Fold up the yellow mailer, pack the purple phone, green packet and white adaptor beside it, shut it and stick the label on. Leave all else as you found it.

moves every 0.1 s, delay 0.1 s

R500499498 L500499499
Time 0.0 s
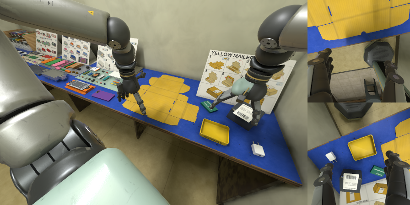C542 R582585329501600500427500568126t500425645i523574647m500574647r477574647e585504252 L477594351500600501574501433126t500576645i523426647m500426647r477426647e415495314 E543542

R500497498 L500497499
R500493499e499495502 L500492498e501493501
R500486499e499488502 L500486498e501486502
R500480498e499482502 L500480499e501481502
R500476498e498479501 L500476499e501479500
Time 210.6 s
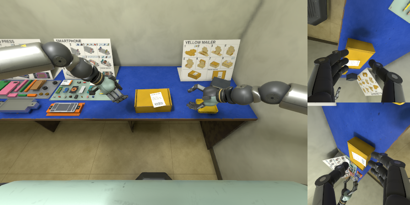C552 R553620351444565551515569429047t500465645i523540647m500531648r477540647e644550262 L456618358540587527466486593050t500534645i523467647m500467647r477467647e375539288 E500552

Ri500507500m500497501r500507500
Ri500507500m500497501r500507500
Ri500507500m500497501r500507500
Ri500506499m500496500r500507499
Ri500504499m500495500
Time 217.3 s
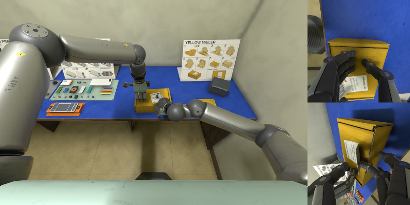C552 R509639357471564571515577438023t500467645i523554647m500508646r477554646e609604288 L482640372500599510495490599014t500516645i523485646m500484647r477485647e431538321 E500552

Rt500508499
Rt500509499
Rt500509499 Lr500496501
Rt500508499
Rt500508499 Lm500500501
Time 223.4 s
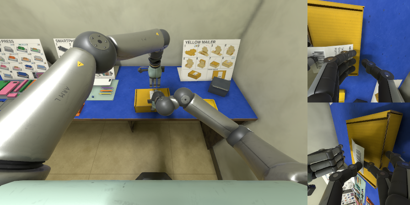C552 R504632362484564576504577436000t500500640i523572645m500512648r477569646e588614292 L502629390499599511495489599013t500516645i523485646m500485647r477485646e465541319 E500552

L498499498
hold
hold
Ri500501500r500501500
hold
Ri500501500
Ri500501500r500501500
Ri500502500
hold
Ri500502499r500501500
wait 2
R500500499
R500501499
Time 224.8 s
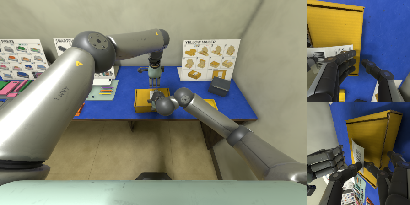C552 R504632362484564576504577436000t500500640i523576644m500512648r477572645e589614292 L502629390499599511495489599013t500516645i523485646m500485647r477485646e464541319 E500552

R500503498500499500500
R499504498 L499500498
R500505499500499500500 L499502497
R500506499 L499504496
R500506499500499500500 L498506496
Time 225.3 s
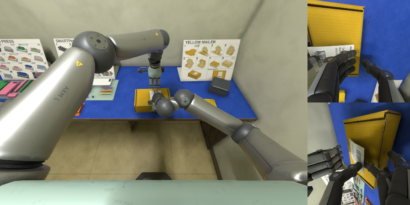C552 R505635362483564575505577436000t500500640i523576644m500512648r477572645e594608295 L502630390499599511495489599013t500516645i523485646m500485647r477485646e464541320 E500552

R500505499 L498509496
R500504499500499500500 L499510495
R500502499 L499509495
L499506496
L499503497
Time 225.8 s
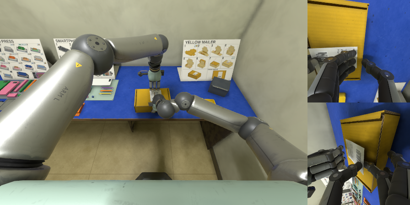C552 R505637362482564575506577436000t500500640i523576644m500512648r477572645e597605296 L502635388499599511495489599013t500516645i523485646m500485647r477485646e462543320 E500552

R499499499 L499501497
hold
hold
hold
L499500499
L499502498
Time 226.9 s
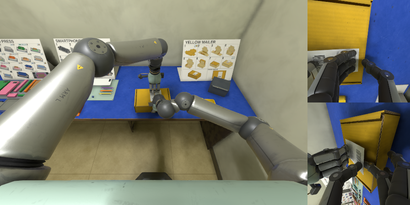C552 R505637362482564575506577436000t500500640i523576644m500512648r477572645e597604296 L502639388499599510495489599013t500516645i523485646m500486647r477485646e462545320 E500552

L499506498m500499500
hold
Li500499501m500498501
Lm500497501
Lr500498502
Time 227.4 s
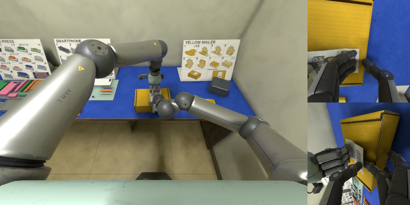C552 R505637362482564575506577436000t500500641i523576644m500512648r477572645e597604297 L502639388499599510495490599012t500516645i523486646m500487646r477486645e462546321 E500552

Lm500497502
Li500498502m500496502r500497502
Lr500497502
L499506499m500496502r500497502
Rt500491504m500495498r500501500 Li500498501m500496502r500497502
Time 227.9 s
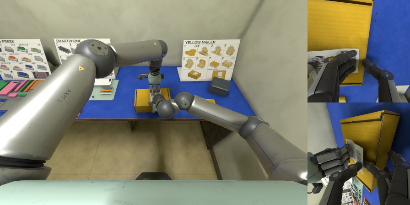C552 R505637362482564575506577436000t500500641i523576644m500512648r477572645e597604297 L502639388500599510495490599012t500516645i523486646m500486646r477486646e463546321 E500552

Rt500494501m500493497 Lm500496502r500497502
Rr500501500 Li500497501m500495502
Rt500496499m500494497r500501500
Rt500496500m500494498r500502500 Lr500496502
Rt500495500m500495498
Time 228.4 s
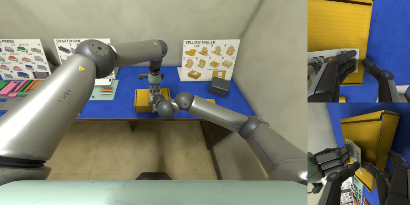C552 R505637362482564575506577436000t500493642i523576644m500507647r477574645e597604297 L502639388500599510495490599013t500516645i523485646m500486646r477486646e463546321 E500552

Rt500494500m500497498r500502499 Lm500495502
hold
Rt500490503m500504501r500502499 Lm500494502
Rm500506502r500501500 Lr500496502
Rm500507502
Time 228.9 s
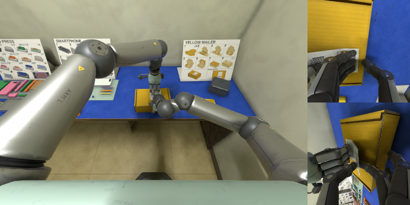C552 R505637362482564575506577436005t500484643i523576644m500507646r477577644e597604297 L502639388500599510495490599013t500516645i523485647m500486646r477485646e463546321 E500552

Rm500506502r500501500
Rm500503501
Rm500498500r500502499 Lr500496502
Ri500500501m500495499 Lm500494502
R499500498m500495499
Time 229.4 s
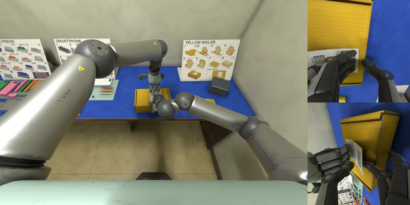C552 R505637362482564575506577436014t500479645i523576644m500511648r477578644e597604297 L502639388500599511495489599013t500516645i523485647m500486647r477485646e463546321 E500552

R500500497i500501500m500494498r500501500
R500499495i500503499m500495497
R500499494m500497498 Lm500494502r500496502
R499499492m500499499r500501500 Lm500494502r500496502
R499499490i500502499m500502499
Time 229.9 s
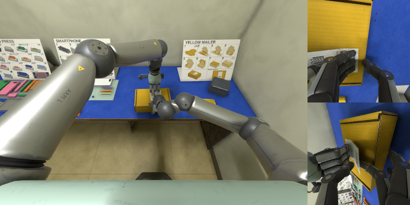C552 R505638361482564575506577436009t500479645i523579644m500506647r477580644e597605296 L502639388500599510495490599014t500516645i523484647m500485647r477485647e463546321 E500552

R499498489i500502499m500503499r500502499 Li500499501
R499498489m500503500
R500497489 Li500500501m500497501
R501496487i500501500m500501499r500501500 Lm500498501
R503494483m500501499 Li500501500m500499501r500499501
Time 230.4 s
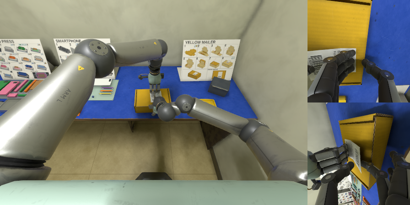C552 R506637357483563575506577436014t500479645i523581643m500511649r477582643e597608293 L502639388500600510495490599017t500516645i523483647m500481647r477483647e463546321 E500552

R504492481i500501500m500500499 Li500501500m500500501r500499501
R505491482m500499499 Lm500500501r500499501
R506493487m500496498 Li500501500m500501501r500499501
R504495491m500494498
R502497495m500494498 Lm500501501
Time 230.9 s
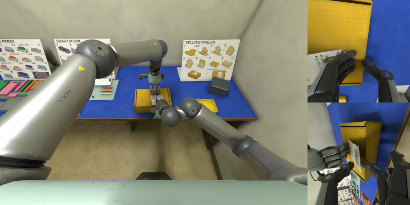C552 R509633350482564575506577436012t500479645i523582643m500509646r477583643e591622281 L502639388500599510495490599016t500516645i523485647m500483647r477485647e463546321 E500552

R500498498
R500499500m500499500 Lm500501501
Rm500503502 Lr500498501
Rm500505502 Li500499500m500502501
Rm500507502 Li500499499m500502500
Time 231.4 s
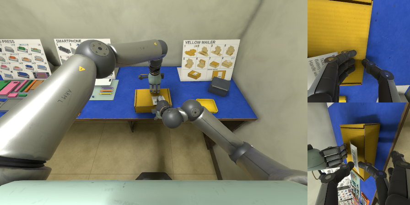C552 R509633349482564575506577436009t500479645i523582643m500506646r477583643e591623279 L502639388500599510495490599015t500516645i523486647m500483647r477485647e463546321 E500552

hold
R499500501m500504501
Rm500501500 Lm500503500r500498501
Rm500497499 Li500500501
Rm500494498
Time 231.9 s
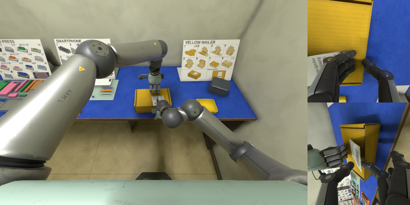C552 R509633349482564575506577436015t500479645i523582643m500512648r477583643e591623280 L502639388500599510495490599015t500516645i523485646m500484647r477485647e463546321 E500552

Rm500494498
Rm500494498 Lm500503500
hold
Rm500499500 Li500501500r500497501
Rm500503501
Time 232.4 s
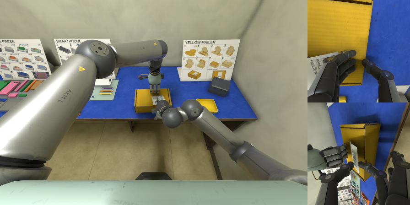C552 R509633349482564575506577436007t500479645i523582643m500504645r477583643e591623280 L502639388500599510495490599012t500516645i523484647m500486647r477485646e463546321 E500552

Rt500504500m500506502 L498506500
Rt500504502m500507503
Rt500504501m500507502 Lm500500501
Rt500505501m500504501 Lm500499501
Rt500507499m500500499
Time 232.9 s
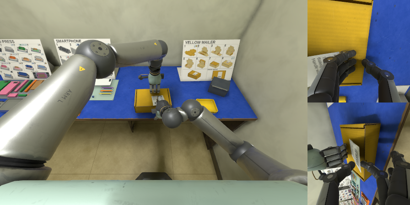C552 R509633349482564575506577436011t500483646i523582643m500512648r477583643e591623280 L502639388500599510495490599012t500516645i523485646m500487646r477485646e463546321 E500552

Rt500507499m500495498
Rm500493498 Lm500498501
Rm500494498
Rm500494498 Li500502501
Rm500497499 Lm500498501
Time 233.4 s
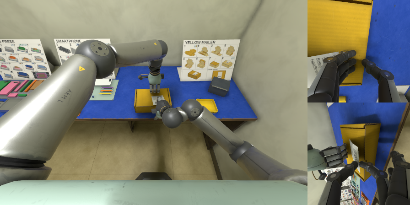C552 R509633349482564575506577436000t500490645i523582643m500507646r477583643e591623280 L502639388500599510495490599012t500516645i523485646m500486646r477485646e463546321 E500552

Rm500499500 Li500502500m500497501
Rm500501501
Rt500502499m500503501 Lr500498502
Rm500504502 Lm500497501
Rm500505501 L498503500
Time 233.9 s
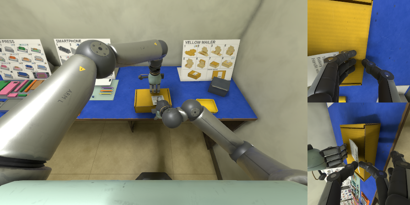C552 R509633349482564575506577436000t500490645i523582643m500508647r477583643e591623280 L502639388500599510495490599013t500516645i523486647m500486646r477485646e463546321 E500552

Rt500500501 L498500500m500496501
R499499500t500499500m500501499 L498499499i500499500
Rm500498499 Lm500499500
Rm500495498 Lm500502500
Rm500495498 L499499498500500500500m500502499
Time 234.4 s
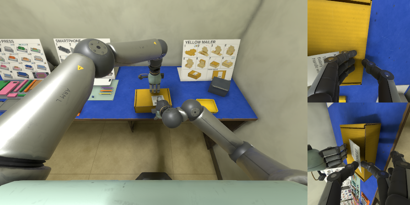C552 R509633349482564575506577436002t500490645i523582643m500510647r477583643e590623279 L502639388500599510495490599016t500516645i523486647m500483647r477484648e462545321 E500552

Rm500495499 Lr500499500
hold
Lr500500499
Rt500501501m500500501
Rt500506499m500496498 Lr500501499
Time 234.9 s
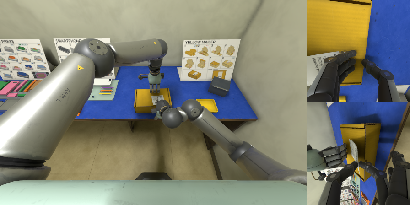C552 R509633348482564575506577436000t500490645i523582643m500506646r477583643e590623279 L502639388500599510495490599014t500516645i523485647m500485646r477484647e462545321 E500552

Rt500509497m500497498
Rt500511495
Rt500511494
Rt500509495m500494498
Rt500507495
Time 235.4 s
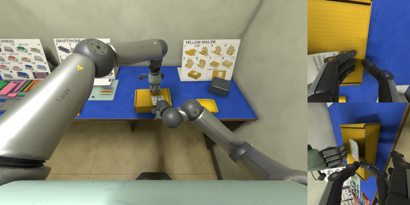C552 R509633348482564575506577436000t500495643i523582643m500509646r477583643e591623279 L502639388500599510495490599014t500516645i523485647m500485646r477485646e462545321 E500552

Rt500505496m500493497
Rt500503497m500493497
hold
hold
hold
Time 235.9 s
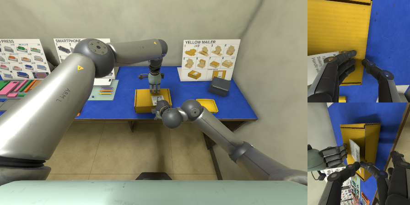C552 R509633348482564575506577436000t500495642i523582643m500508646r477583643e591623279 L502639388500599510495490599014t500516645i523485647m500485646r477485646e462545321 E500552

hold
hold
R500498498
hold
hold
hold
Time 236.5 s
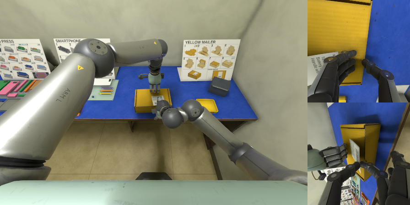C552 R509633348482564575506577436000t500495642i523582643m500508646r477583643e590624278 L502639388500599510495490599014t500516645i523485647m500485646r477485646e462545321 E500552

R499496500 L499496499
R498493500 L499492499
R498489500 L499486498
R499485502 L498483498500498500500
R498486505e474512488 L495484500499494499500
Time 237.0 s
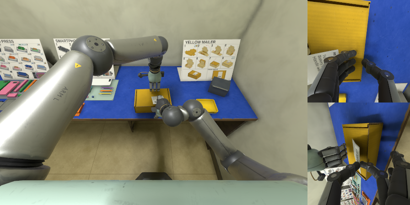C552 R509629349482564575506577436000t500495642i523582643m500508646r477583643e578632270 L502634388500599510494490599014t500516645i523485647m500485646r477485646e462543320 E500552

R497488507501502500500e486503500 L492487502499489499500
R495492511501503500500e496495513 L489492504498483498500
R494495514501503500500e503489523 L487497505498478498500
R493496515501503500500e507485527 L485498505497476498500
R492497514501503500500e508484527 L485498504497476499500
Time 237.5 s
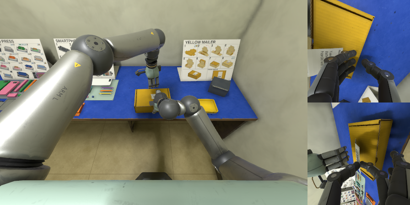C552 R506625356485563576503577437000t500495642i523582643m500508646r477583643e575630276 L497630391500600506462494592014t500516645i523485647m500485646r477485646e463544320 E500552

R492498512501503500500e508484525 L486498504497476499500e514509497
R494500510501502500500e509484523 L486498504498476499500e512506497
R496504506501501500500e514483520 L485498504498477500500e510507498
R497508502 L486499503498479500500e508508499
R499510500 L489498501498484500500e505506499
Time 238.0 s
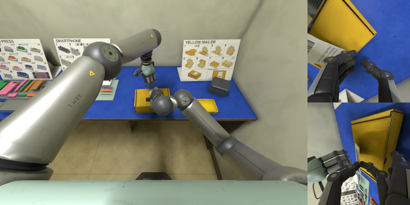C552 R503627361488562578501578438000t500495642i523582643m500508646r477583643e581621287 L490630394500600501427499568014t500516645i523485647m500485646r477485646e468547319 E500552

R500510499 L493498500499490500500e503504499
R499510498 L496499498500495500500
R499509498 L498499497
R500509498
R500508499
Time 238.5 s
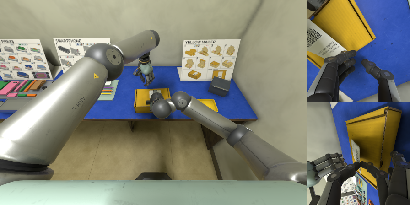C552 R504633361488562578501578438000t500495642i523582643m500508646r477583643e589612293 L488629394500600500421500561014t500516645i523485647m500485646r477485646e468548319 E500552

R500506499
R500503499
hold
hold
hold
hold
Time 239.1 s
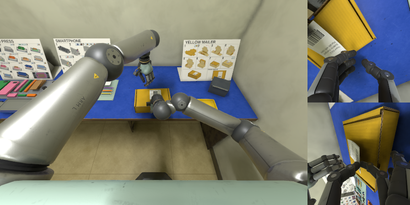C552 R504635361488562578501578438000t500495642i523582643m500508646r477583643e592609295 L488629394500600500421500561014t500516645i523485647m500485646r477485646e468548319 E500552

hold
L498499497
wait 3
Lt500503501i500497501m500497501r500497501
Lt500517505i500483505m500483505r500483505
Lt500538505i500466505m500468505r500468505
Lt500549501i500457502m500453501r500453501
Lt500542496i500464497m500461497r500461497
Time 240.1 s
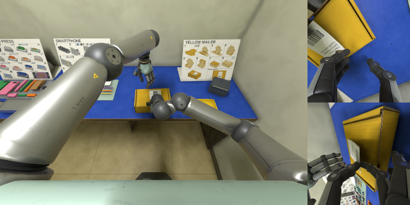C552 R504635361488562578501578438000t500495642i523582643m500508646r477583643e592609295 L488629394500600500421500561075t500546651i523455652m500454652r477454652e468547319 E500552

Lt500527494i500473494m500472494r500472494
Lt500516495i500483495
Lt500510497
Lm500497499
Lt500502499
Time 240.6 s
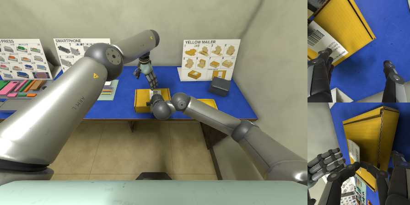C552 R504635361488562578501578438000t500495642i523582643m500508646r477583643e592609295 L488629394500600500421500561126t500576645i523426647m500427646r477427647e468547319 E500552

L499502497
L499506497
L499511497
L499516497
L499517497
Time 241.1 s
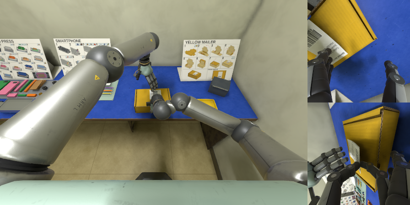C552 R504635361488562578501578438000t500495642i523582643m500508646r477583643e592609295 L488634394500600500421500561126t500576645i523426646m500426646r477426646e468550319 E500552

L499515498
L499511498
L499508497
L499506497e498502501
R499499499 L499507497e497501501
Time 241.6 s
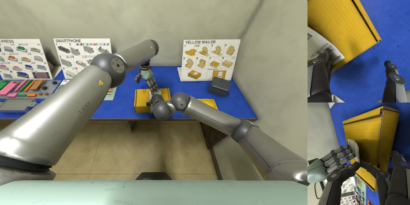C552 R504635361488562578501578438000t500495642i523582643m500509646r477583643e592609295 L488640395500600500421500561126t500576645i523425646m500426646r477426646e468554319 E500552

L499507497i500501501
L499507497i500502501r500501501
Li500503501m500502501r500502501
hold
Li500504502r500503502
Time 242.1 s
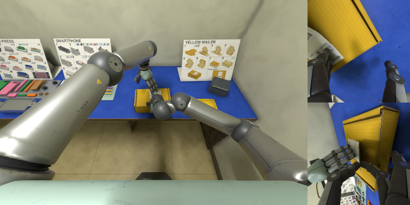C552 R504635361488562578501578438000t500494642i523582643m500509646r477583643e592609295 L488640395502600499421502561126t500576644i523424645m500425646r477424646e467553320 E500552

Li500504502
Li500505503m500503502r500504502
hold
Li500506502
L500507498m500503501r500504501
L500508498m500503501
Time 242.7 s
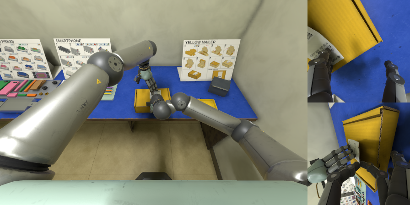C552 R504635361488562578501578438000t500494642i523582643m500509646r477583643e592609296 L488640395502600499421503561126t500576644i523424646m500425647r477425646e467554320 E500552

Li500506502r500505501
L499509498m500504501
L499509498i500507503
Lr500505502
hold
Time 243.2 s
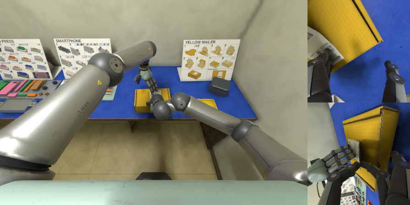C552 R504635361488562578501578438000t500494642i523582643m500509647r477583643e592609296 L488641395503600498421504561126t500576644i523425646m500425646r477425646e467554320 E500552

Lr500505503
Rt500494501m500494498 Li500508503
Rt500496499m500493497 Lr500506503
Rt500496499
Rt500496499m500494497
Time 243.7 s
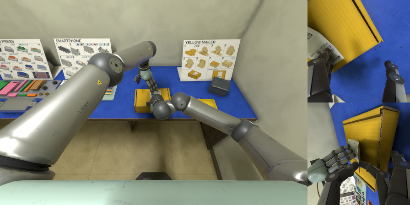C552 R504635361488562578501578438000t500490642i523582643m500507646r477583643e592609296 L488641395503600498421504561126t500576644i523425646m500426646r477425646e467554320 E500552

Rt500495499m500494497 Li500509503
Rt500495500m500494497 Lm500504502
Rt500492501m500494497 L499509498r500506502
Rt500493502 Li500509503
Lr500506502
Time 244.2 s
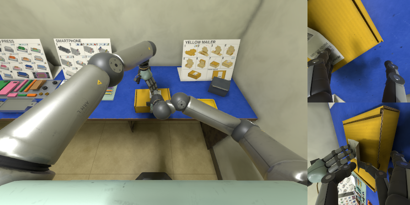C552 R504635361488562578501578438004t500482642i523582643m500504645r477583643e592609296 L488641395504600498421504561126t500576644i523425646m500426647r477426647e467554320 E500552

Rm500496498 L499509498i500510503m500504501r500506502
Rm500497498
Rm500498498 Lr500506502
Rm500499499
Rm500500499
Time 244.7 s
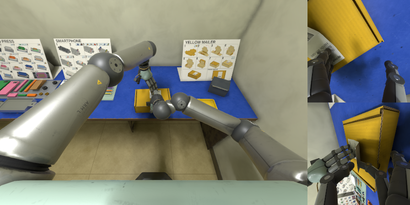C552 R504635361488562578501578438007t500480643i523582643m500505645r477583643e592609296 L488641395504600498421504561126t500576645i523426646m500427647r477426646e467554320 E500552

R500499498
Li500510504
R500499497m500496498
R500498496m500494497
R500498495
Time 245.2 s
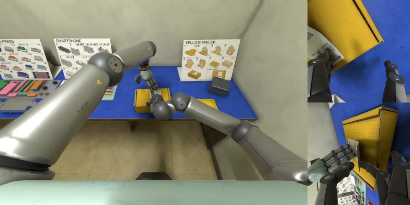C552 R504635360488562578501578438009t500480643i523582643m500507646r477583643e592610295 L488641395504600498421504561126t500576645i523425646m500426646r477426646e467554320 E500552

R500497494 Lm500503502r500506503
R499497493m500494497
R499497493 Li500511504
R499497493
R500498494m500497498 Lm500504501
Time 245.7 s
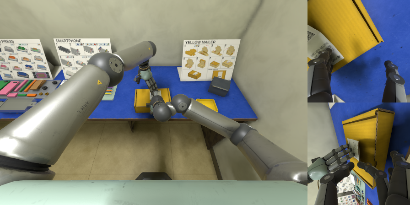C552 R504634358488562578501578438004t500480643i523582643m500501643r477583643e591613293 L488641395504600498421504561126t500576645i523427647m500426647r477425647e467554320 E500552

R500499497t500498501m500500499 Li500509503
R500499498m500501500 Lr500507502
Rt500498502 Li500508503
Rm500501501
Rt500499501
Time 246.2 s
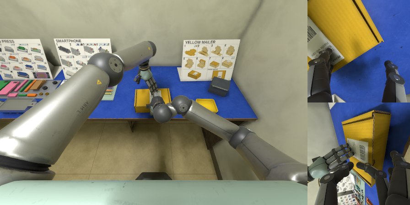C552 R504634357488562578501578438006t500478645i523582643m500502643r477583643e590614291 L488641395504600498421504561126t500576645i523427647m500426647r477426646e467554320 E500552

Li500507502
hold
hold
Li500506502
R500501501
